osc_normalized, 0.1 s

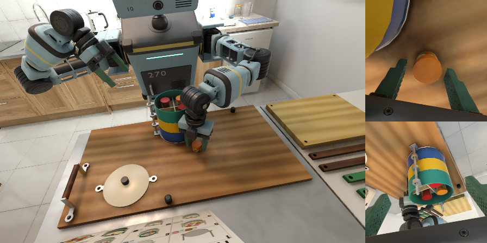R 352 -184 1139, 16 50 -85, -95 30 0, 110. L 547 57 907, 0 0 -100, 57 82 0, 56. Base. Camera 973 -30 1410, -75 8 -66, 16 98 -7

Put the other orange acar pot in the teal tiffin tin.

[0.000, 0.000, 0.000, 0.000, 0.000, 0.000, -1.00, 0.000, 0.000, 0.000, 0.000, 0.000, 0.000, 0.37, 0.000, 0.000, 0.000]
